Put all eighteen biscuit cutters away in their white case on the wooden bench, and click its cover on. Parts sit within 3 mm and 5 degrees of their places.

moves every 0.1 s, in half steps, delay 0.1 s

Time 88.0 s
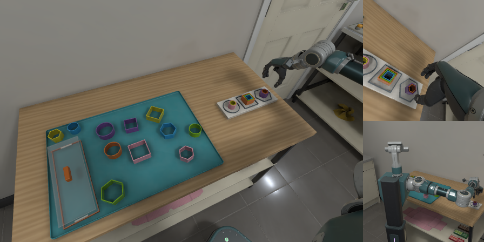C553 R604639412500600500461500592055t515512624i524581626m506581625r490540566l478539560e663587323

B502505500
B507514500
B512524500
B516534500
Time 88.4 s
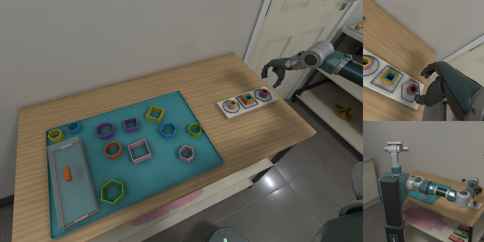C553 R600639410499600500461500592055t515512624i524581626m506581625r490540566l478539560e658587320

B520542501
B524549501
B526555500
B528559500
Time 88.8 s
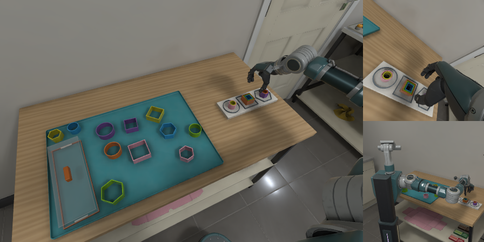C553 R579639401500600500460500592055t515512624i524581626m506581625r490540566l478539560e638587311

B530562500
B530562501
B530562501
B528559501
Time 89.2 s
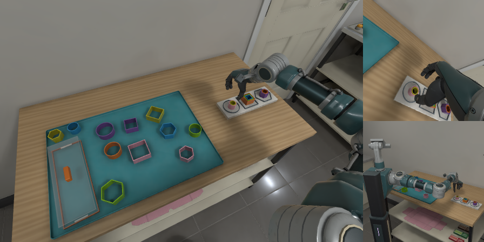C553 R552639389500600500460500592055t515512624i524581626m506581625r490540566l478539560e611587299

B527555500
B524549500
B521543500
B517535500
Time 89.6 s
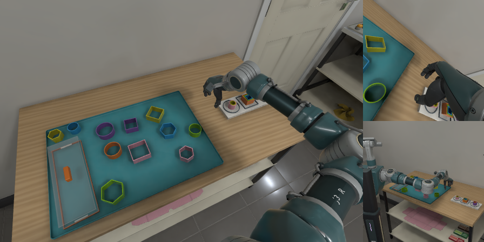C553 R528639378500600500460500592055t515512624i524581626m506581625r490540566l478539560e589587289

B512526500
B508516500
B503507500
hold
